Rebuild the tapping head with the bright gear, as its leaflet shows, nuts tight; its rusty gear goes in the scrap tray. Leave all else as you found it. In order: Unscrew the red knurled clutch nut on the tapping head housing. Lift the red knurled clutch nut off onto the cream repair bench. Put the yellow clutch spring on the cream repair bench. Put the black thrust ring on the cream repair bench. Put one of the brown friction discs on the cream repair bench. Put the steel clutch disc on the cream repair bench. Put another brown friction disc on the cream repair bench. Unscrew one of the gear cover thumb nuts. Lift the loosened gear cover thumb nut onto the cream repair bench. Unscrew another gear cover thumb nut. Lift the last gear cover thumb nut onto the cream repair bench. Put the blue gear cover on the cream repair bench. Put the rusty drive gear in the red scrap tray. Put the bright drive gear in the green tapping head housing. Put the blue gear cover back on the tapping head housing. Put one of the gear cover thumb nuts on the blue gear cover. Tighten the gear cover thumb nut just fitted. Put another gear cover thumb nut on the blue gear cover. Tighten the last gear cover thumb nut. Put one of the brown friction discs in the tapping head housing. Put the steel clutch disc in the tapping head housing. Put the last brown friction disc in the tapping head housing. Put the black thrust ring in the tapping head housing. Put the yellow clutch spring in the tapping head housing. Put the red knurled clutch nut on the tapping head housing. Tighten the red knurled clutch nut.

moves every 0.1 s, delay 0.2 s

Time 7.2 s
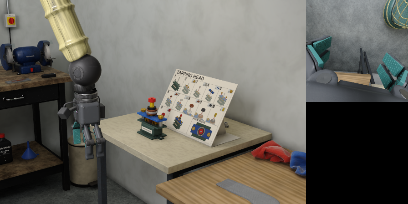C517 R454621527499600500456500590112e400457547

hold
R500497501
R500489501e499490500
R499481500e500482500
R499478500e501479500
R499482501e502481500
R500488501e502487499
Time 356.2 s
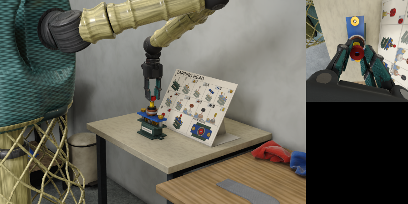C517 R499632719499600500596501529030e553515630

hold
R500502500
R499500500
R499499501
R498499502
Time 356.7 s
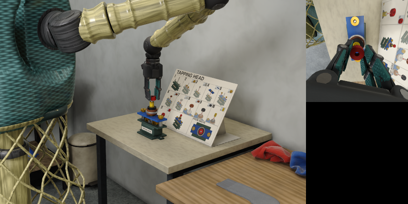C517 R499632719499600500596501529030e553515630

R498500503
R499502502
R500503501
R500505500
hold
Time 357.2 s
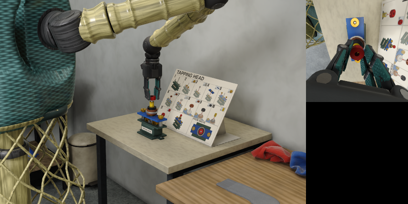C517 R499632720500600499596500529030e553514632

hold
R500502500e502505497
R500500499e502503495
R500499498
R499499497
R499500498
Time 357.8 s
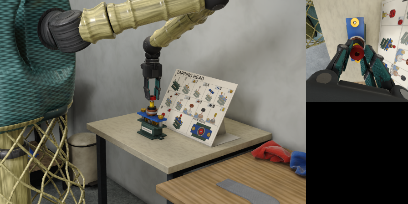C517 R499632720500600499596501529030e553515631

R499502499
R500503500
R500505500
hold
hold
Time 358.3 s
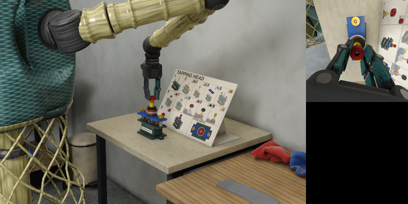C517 R499632719500600500596500529030e553515630

R500501500
R500498500
R499498501
R499499502
R499502502
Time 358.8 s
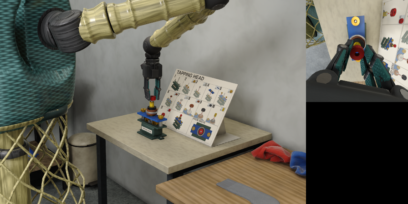C517 R499632719500600499596501529030e553515630

R499504501
hold
R500501500
hold
hold
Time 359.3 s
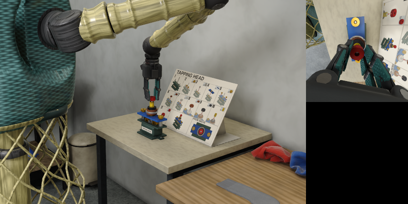C517 R498633720500600499596500529030e553515631

R500501500500522500500e501504498
R500501500501543500500e501506497
R500501500501550500500e501505497
R500501500500551500500e501505499
R500501500500551500500e501505498
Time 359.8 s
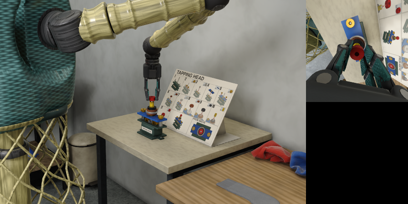C517 R498633720500600500600500497030e553516631

R500501500500551500500e501504498
R500501500500551500500e500504501
R500501500500551500500e501504499
R500501500500551500500e501505498
R500501500500551500500
